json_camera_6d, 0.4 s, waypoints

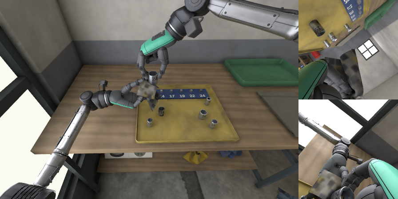R 10 -83 447, 0 71 70, -99 -7 8, 24, tips 15 24 124, 24 64 125, 6 63 125, -10 43 56, -22 42 51. L -17 -60 480, 67 -53 -51, -74 -47 -49, 0, tips 13 -36 125, 19 -50 126, 3 -49 125, -12 -47 122, -28 -49 109. Base. Head -1 39. Camera 487, 0 -71 -70
{"right": {"position": [0.010, -0.083, 0.447], "rotation": [-0.109, 0.698, -0.707, -0.994, -0.074, 0.079], "gripper": 0.024, "thumb": [0.015, 0.024, 0.124], "index": [0.024, 0.064, 0.125], "middle": [0.006, 0.063, 0.125], "ring": [-0.010, 0.043, 0.056], "little": [-0.022, 0.042, 0.051]}, "left": {"position": [-0.017, -0.060, 0.480], "rotation": [-0.021, -0.705, 0.709, -0.739, -0.466, -0.486], "gripper": 0.000, "thumb": [0.013, -0.036, 0.125], "index": [0.019, -0.050, 0.126], "middle": [0.003, -0.049, 0.125], "ring": [-0.012, -0.047, 0.122], "little": [-0.028, -0.049, 0.109]}, "base": [0.000, 0.000, 0.000], "head": [-0.011, 0.681]}

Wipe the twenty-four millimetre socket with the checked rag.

{"right": {"position": [0.008, -0.083, 0.447], "rotation": [-0.781, 0.434, -0.450, -0.625, -0.549, 0.555], "gripper": 0.010, "thumb": [0.017, 0.052, 0.115], "index": [0.021, 0.050, 0.121], "middle": [0.006, 0.052, 0.120], "ring": [-0.010, 0.044, 0.055], "little": [-0.022, 0.042, 0.051]}, "left": {"position": [-0.017, -0.060, 0.475], "rotation": [-0.148, -0.698, 0.701, -0.731, -0.400, -0.553], "gripper": 0.000, "thumb": [0.016, -0.058, 0.118], "index": [0.020, -0.039, 0.121], "middle": [0.004, -0.044, 0.123], "ring": [-0.012, -0.047, 0.122], "little": [-0.028, -0.050, 0.109]}, "base": [0.000, 0.000, 0.000], "head": [-0.012, 0.678]}
